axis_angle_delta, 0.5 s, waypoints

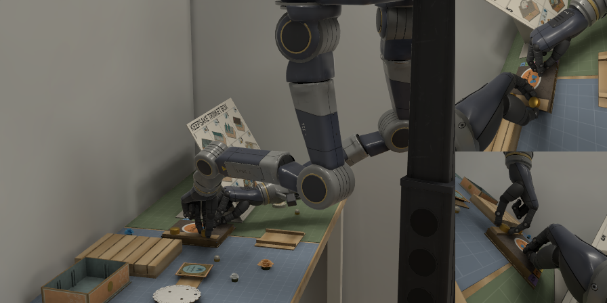R 460 40 26, 40 52 -75, 47 59 66, 0, tips 15 50 121, 25 52 126, 7 54 127, -10 41 61, -22 40 56. L 425 125 40, -1 1 -100, -85 53 1, 23, tips 14 -29 124, 24 -66 125, 7 -67 125, -10 -43 56, -22 -42 51. Base. Camera -708 1488 678, 60 -77 -24, -79 -61 -2

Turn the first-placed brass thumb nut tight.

right position: -0.1 -0.2 -0.9; rotation: -0.85 0.52 -0.08 1.2; thumb: 0.1 -0.3 0.1; index: -0.2 -0.7 -0.2; middle: -0.1 -0.8 -0.4; ring: 0.0 0.0 0.0; little: 0.0 0.0 0.0
left position: 0.0 -0.3 0.0; rotation: 0.00 0.00 1.00 43.7; gripper: 2.3; thumb: 0.0 0.0 0.0; index: 0.1 0.0 0.0; middle: 0.0 0.0 0.0; ring: -0.1 0.0 0.0; little: 0.1 0.0 0.0
